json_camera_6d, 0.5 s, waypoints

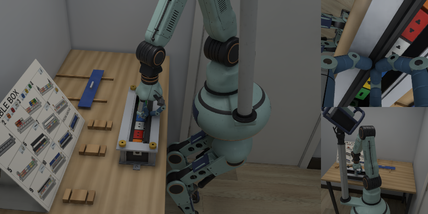R -46 30 1204, -6 81 59, -100 -7 0, 5, tips 0 -13 133, 7 6 131, -6 6 132. Base. Camera 1620, 6 -80 -59
{"arm": {"position": [-0.046, 0.030, 1.204], "rotation": [-0.041, 0.586, -0.810, -0.998, -0.070, 0.001], "gripper": 0.005, "thumb": [0.000, -0.013, 0.133], "index": [0.007, 0.006, 0.131], "middle": [-0.006, 0.006, 0.132]}, "base": [0.000, 0.000, 0.000]}

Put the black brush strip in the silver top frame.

{"arm": {"position": [-0.047, 0.030, 1.204], "rotation": [-0.042, 0.594, -0.803, -0.998, -0.067, 0.002], "gripper": 0.024, "thumb": [0.000, -0.020, 0.133], "index": [0.017, 0.010, 0.132], "middle": [-0.017, 0.011, 0.132]}, "base": [0.000, 0.000, 0.000]}
